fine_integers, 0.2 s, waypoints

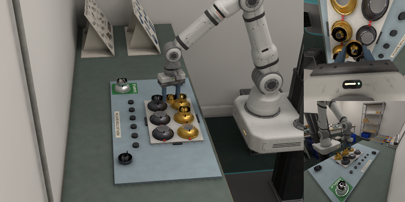R 490 -1 124, 0 -1 -100, 97 23 0, 51. Base. Camera 772 1612 1166, -10 -83 -54, -99 12 0
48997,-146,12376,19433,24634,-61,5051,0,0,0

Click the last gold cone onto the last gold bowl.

47325,5400,11657,20650,23740,-86,4437,7,0,0
